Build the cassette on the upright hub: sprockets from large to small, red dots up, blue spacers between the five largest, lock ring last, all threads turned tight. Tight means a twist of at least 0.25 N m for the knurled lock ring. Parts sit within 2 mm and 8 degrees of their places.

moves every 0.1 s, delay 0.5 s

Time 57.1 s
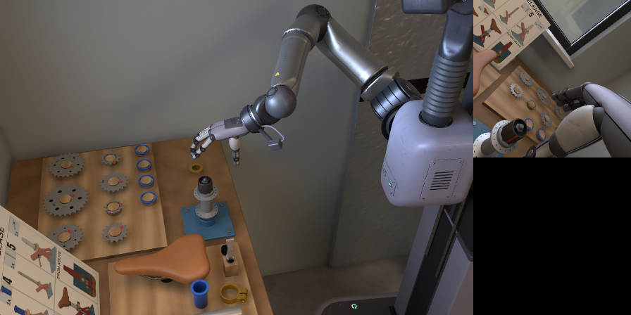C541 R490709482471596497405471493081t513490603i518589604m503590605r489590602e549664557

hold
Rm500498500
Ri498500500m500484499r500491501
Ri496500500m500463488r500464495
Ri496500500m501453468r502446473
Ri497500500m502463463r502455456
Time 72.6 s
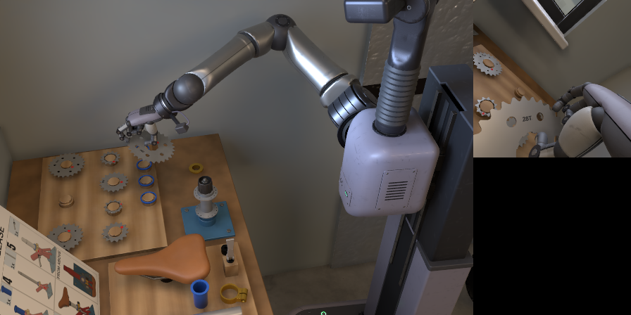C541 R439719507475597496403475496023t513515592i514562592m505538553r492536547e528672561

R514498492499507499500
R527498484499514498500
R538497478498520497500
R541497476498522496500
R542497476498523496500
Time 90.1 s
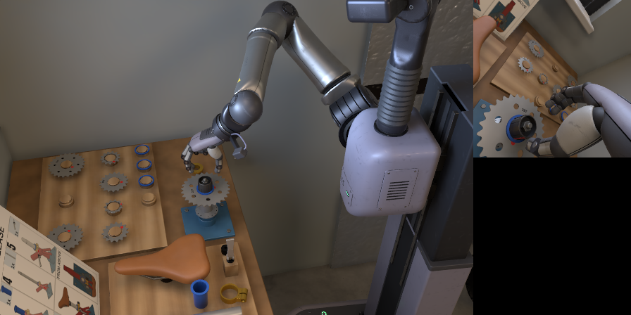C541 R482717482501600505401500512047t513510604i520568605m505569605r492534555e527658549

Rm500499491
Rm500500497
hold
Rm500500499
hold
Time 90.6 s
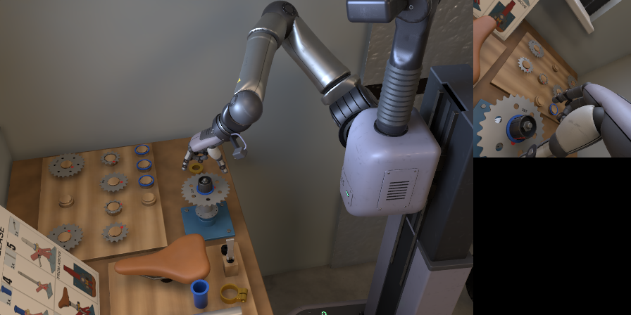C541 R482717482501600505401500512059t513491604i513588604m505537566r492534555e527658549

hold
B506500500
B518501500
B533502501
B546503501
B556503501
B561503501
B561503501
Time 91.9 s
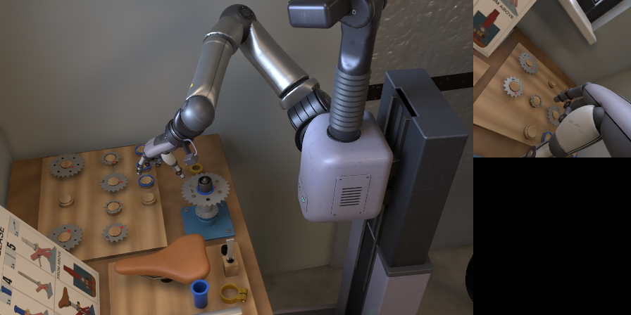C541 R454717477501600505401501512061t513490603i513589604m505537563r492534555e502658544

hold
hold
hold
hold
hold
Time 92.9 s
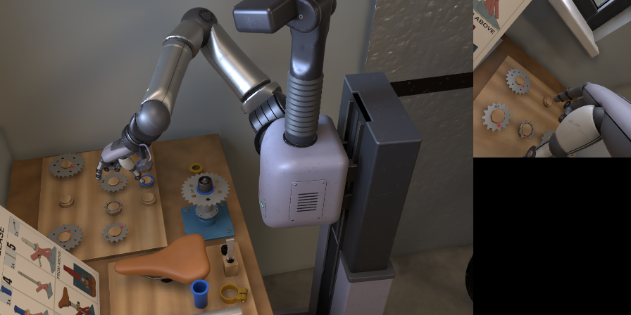C541 R435717473501600505401501512061t513490603i513589603m505537563r492534555e479658540

hold
R487507514500501501500t500507501i500490499
R473515530500503503500t500511498i500482490
R461521543500504504500t500512494i500483487
R458523547500504504500t500513488i500489489
R458523547500504504500t500511488i500497495e505526522
R458523547500504504500t500505497e504526519
R458523547500505505500t499501500i500497499m500500498r500500499
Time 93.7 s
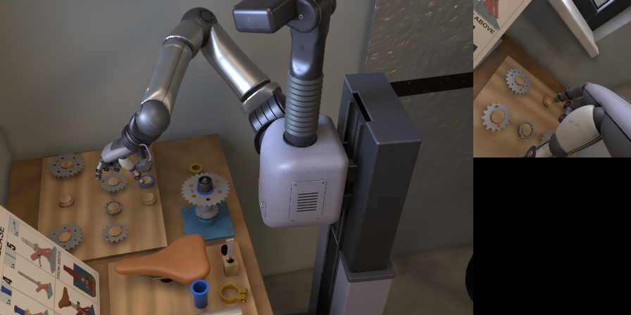C541 R433718475500600505401500512055t513493604i513583604m505537563r492534555e479660543

R458523547500505505500t500501499i500499500m500499500r500500501
R459523547500504505500i500498500m500500499r500500499
R459523547500504505500m500500498r500501498
R459523547500504505500t500501498i500501500m500500501r500501500
R458522547500505505500t500501500i500498500m500500501
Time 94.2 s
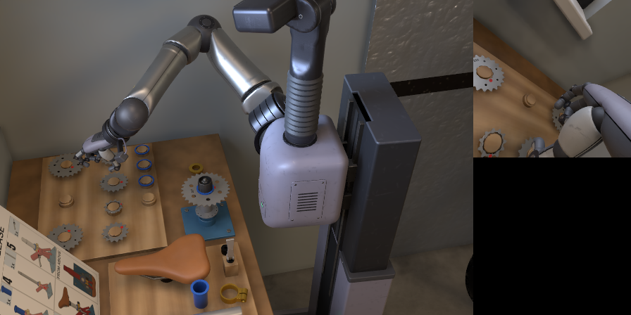C541 R414727495495600504402495518031t513509594i513568591m505537563r492534555e481670551

R458522547500504505500m500500499r500500499
R461521544500504504500t500501499i500501500m500500501r500499501e488515495
R472515531500503503500i500502500m500500501
hold
hold
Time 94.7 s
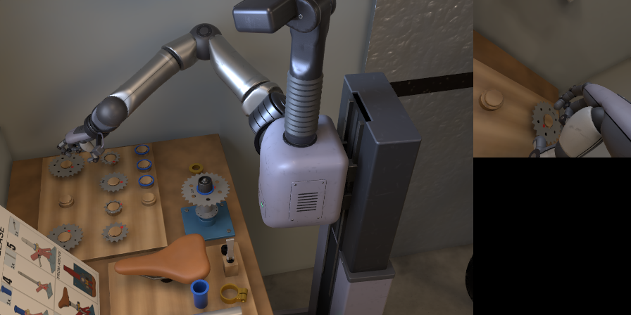C541 R396738515489599504404489524028t513511591i513567591m505537561r492534554e480676553

hold
hold
hold
R495504502498500492500
R489510505496500485500
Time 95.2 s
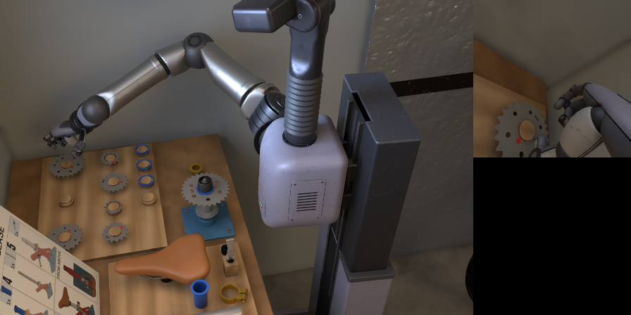C541 R383745529486599504405485529028t513512590i513567591m505537563r492533556e477680552

R484513506494500479500
R482515506493500478500
R482515506492500477500
R484516505492499479500
R489516502494499484500
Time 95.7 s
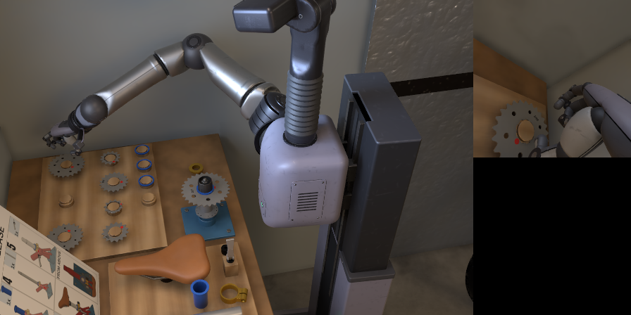C541 R383745530490599504405489529028t513512590i513567591m505537563r492533556e476680551

R494515500496499491500
R499514500498500496500
R501512501
R503508500
R505504499
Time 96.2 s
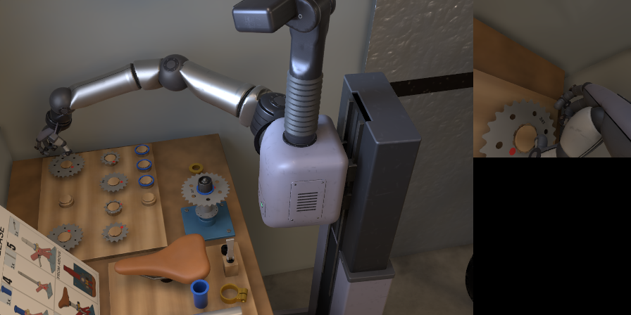C541 R376752532522597494407523529028t513512590i513567591m505537563r492533556e463687537

R508500498
R509499497501500501500
R507497497502500504500
R505496498503500509500
R505494498504500512500e516485524
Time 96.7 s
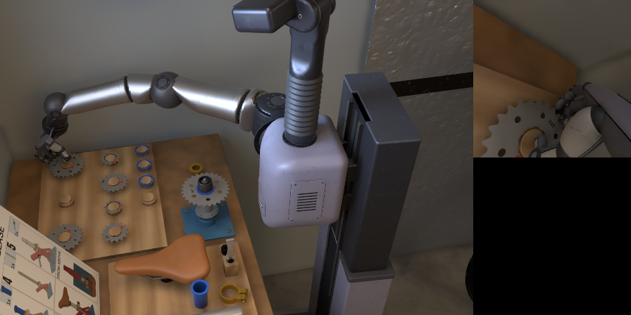C541 R376758532527596491408529528028t513512590i513567591m505537563r492533556e459694529

R505494498504500513500i500499500
R505494498504500513500
R505495498504500513500
R503495499504500514500
R500495499504500515500
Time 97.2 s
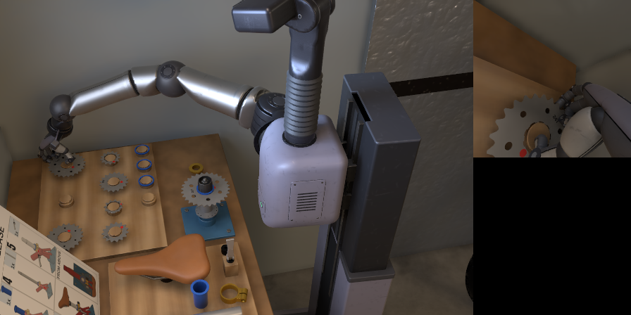C541 R378757532520598494406521529028t513512590i513568591m505537563r492533556e463689537

R499496499503500511500
hold
hold
hold
hold
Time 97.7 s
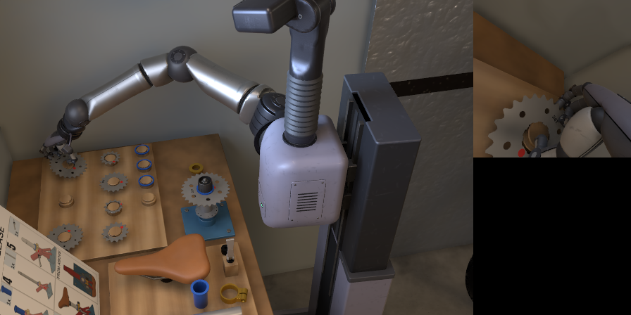C541 R378756532502600500404502529028t513512590i513567591m505537563r492533556e468684543

R501498500501500507500t500503500i500496500
R501498501502500513500t500502500i500497500m500500499
R501498501502500518500t500507499i501493498m500500498r500501498
R500498501502500518500t500501500i500498500m501500500r500501500
R500500500501500513500t501505499i501494498m500500499r500500499
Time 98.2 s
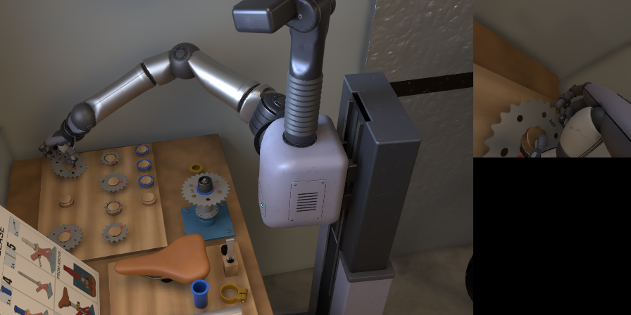C541 R378755532495600501405495529028t513512590i513567591m505537563r492533556e469683544

R499502499t500499501i499502501m500500501r500500501
R499502499500500503500i500502501
Rr500500501
Rt501498500
Rt501503500i500496500
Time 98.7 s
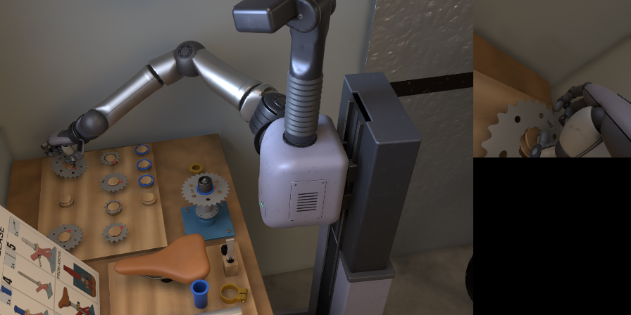C541 R377755532474597504408474529020t513516590i514562591m505537562r492534555e473684549

Rt501504500i500495500
Ri500495500
Rt501503500i501495500
Rt501500500i500499500
Rt501503499i501494498m500500499r500500499
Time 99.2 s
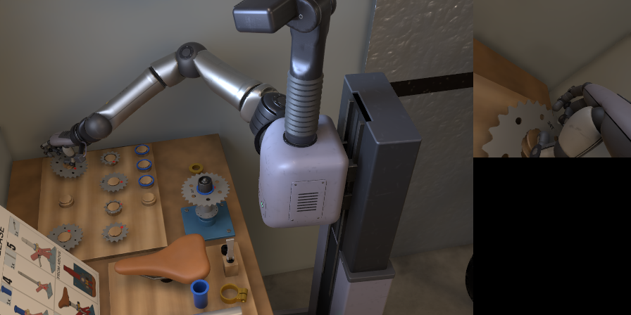C541 R377755532472596504408472529021t513516590i514563592m505537562r492534556e473685549

Rt501509497i502489495m500500497r500500497
Rt501514496i503486493
R501500499t501514495m500500497
R501497499t501515495i503484493m500500497r500500498
R500493499i502484492r500500498
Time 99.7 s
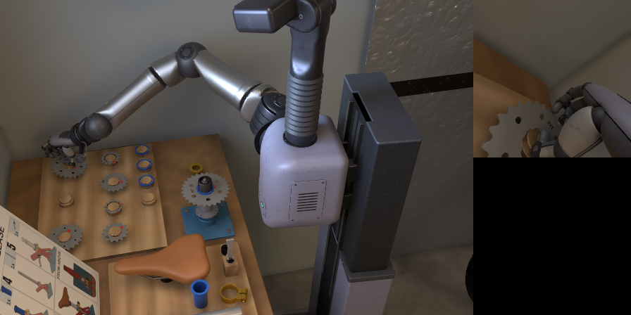C541 R377755532472596504408472529016t514519590i514559592m505537562r492534556e473685549

R500489499m500500497r500500498
R500485499
R501479499i503485493m500500498r500500498
R502472499i503486494m500500498r500500498
R506462500
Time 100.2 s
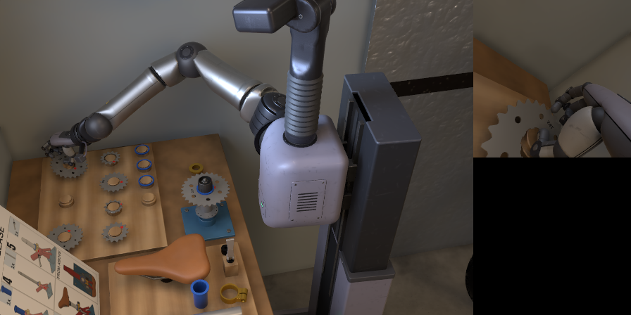C541 R377755532472596504408472529016t514519591i515559592m505537558r492534552e473685549

R510454501t500514494i502487494m500501498r500501498
R517445503e525485517
R522440503
R524441503i502488494r500501499
R522449503
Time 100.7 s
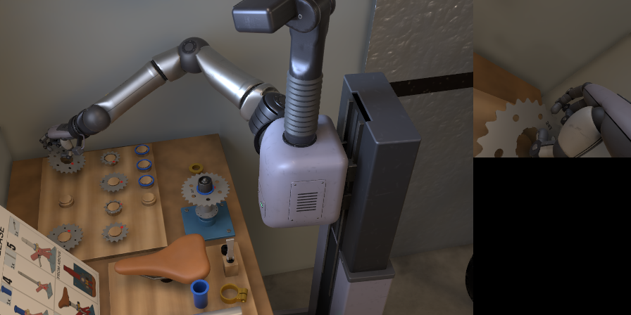C541 R377747532472596504408472529016t515519592i515558592m505537555r492534549e474682550

R515466502
R507482500t499513494i502488495
hold
hold
hold
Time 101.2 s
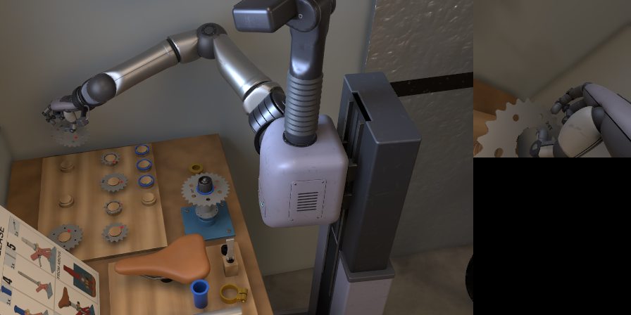C541 R385723534472596504409472529016t515519592i514558592m505538553r492536547e486675558

hold
B496500500
B486499500
B471498500
B457498500
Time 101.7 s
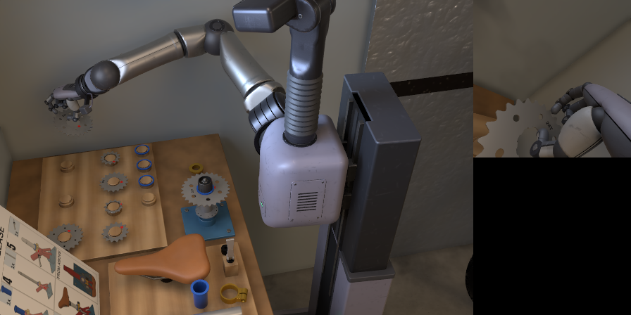C541 R386718534472596504408472529016t514519592i514558592m505538553r492536547e488674559

B447498499
B441497499
B440497499
B443497500
B451498500
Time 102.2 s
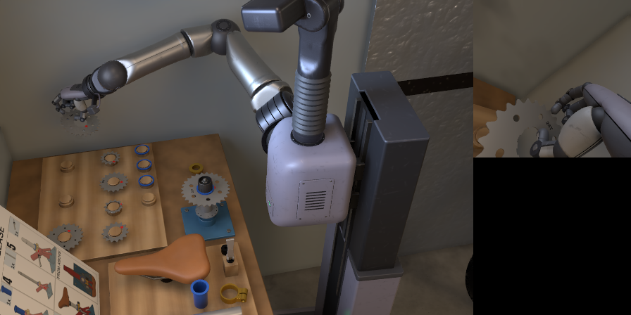C541 R393719536472596504408472529016t514519591i514558592m505538553r492536547e494674560

B462498500
B476499499
hold
R497502499
hold
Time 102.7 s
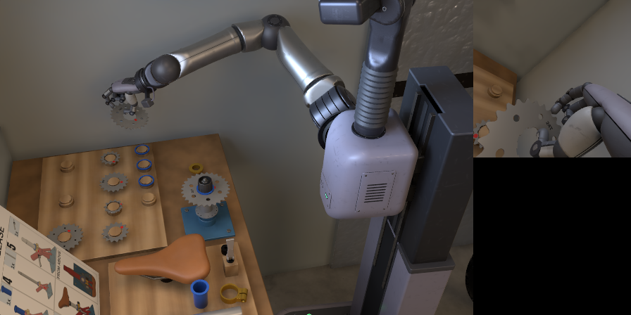C541 R425718542472596504409472529016t514519591i514558592m505538553r492536547e524674565

hold
hold
hold
hold
hold
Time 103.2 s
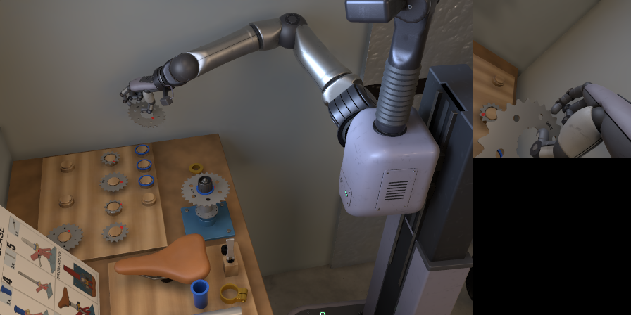C541 R433719543472596504409472529016t514519591i514558592m505538553r492536547e535674567

R511499482500494499500
R523498464500488498500
R532497450501483497500
R535497445501481496500
R535498444501480496500
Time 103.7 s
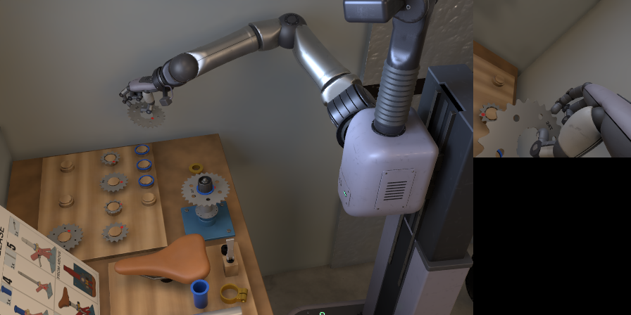C541 R433719543472596504409472529016t514519591i514558592m505538553r492536547e535674567

R535498444500480496500
R535498444500480496500
R536498444500480496500
R536498444501480496500e496493495
R535498444501480496500
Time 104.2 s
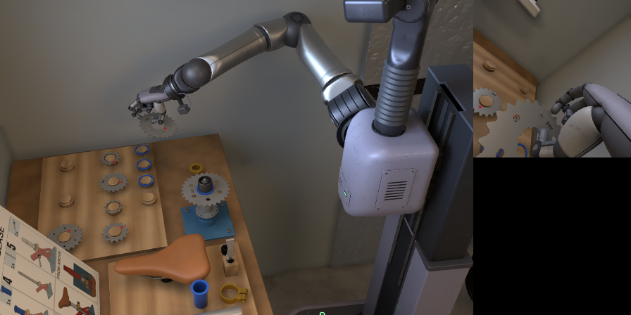C541 R443718527475597500404475511016t514519591i514558592m505538553r492536547e538674569

R535499444500480496500
R534499445500481496500
R532501449500482496500
R528502456500485496500
R520507468500489497500t498512494
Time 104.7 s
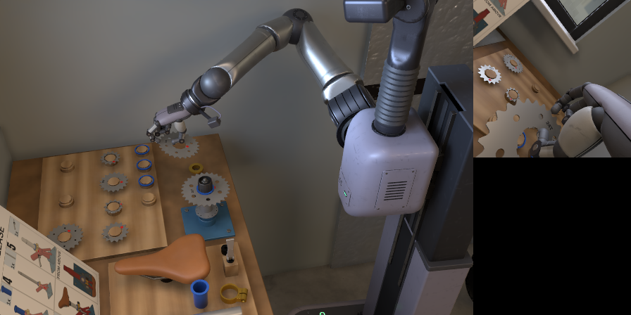C541 R458718504481598494404480483016t514519591i514558592m505538553r492536547e539672568

R513510480500493498500
R506513489
R503513495500498500500
R502509497500499500500
R501505498
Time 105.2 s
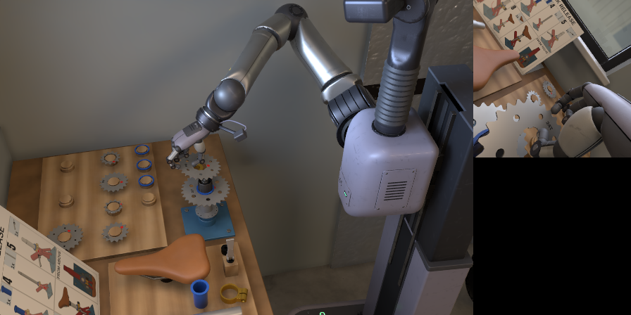C541 R473719482489599491411486457016t514519591i514558592m505538553r492536547e533665562

hold
hold
hold
hold
hold
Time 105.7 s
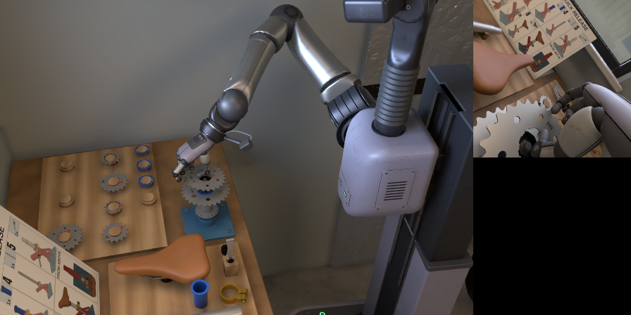C541 R474723479490599490412486454016t513519591i514558593m505538553r492536547e531665560

R501501500499502501500
R502502501498503502500
R502503501498503502500
R501503500
R500502499499501501500
R500502498t500509496i502490496
Rt500503499i501497499
Rt500499500i500501500
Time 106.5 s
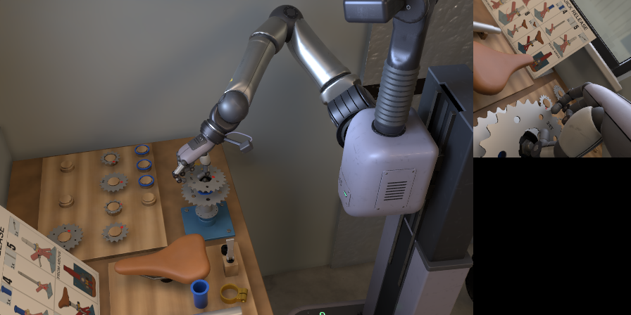C541 R475724479488599489411485456016t513519591i514558593m505538553r492536547e532666561

Rt500497500i500502500
Rt499496500i499504500
Rt499495501i499504500
Rt500496501
Rt500496501
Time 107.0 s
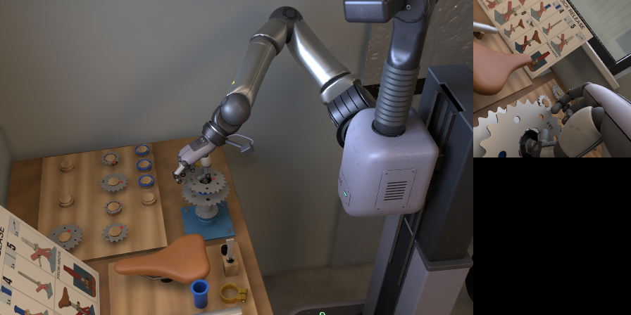C541 R474725479487598488411483457016t513519591i514558593m505538553r492536547e531667561

Rt500496500
hold
R501499500
R501493500t500497501
R501485500
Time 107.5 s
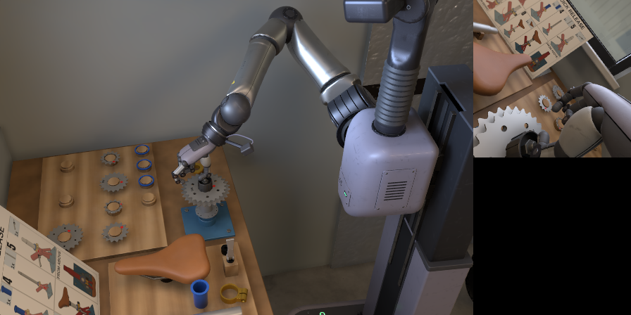C541 R474725479487598488411483457022t512516591i513563593m505538553r492536547e531667561

R501477499t501500500i500501499m500499502r500499502
R501475499t501503499m500499505r500499504
R501482499i500500499m500499506r500499504
R501490499m500499506r500499505
Rt500502500m500500504r500499504
Rm500500503r500499504
hold
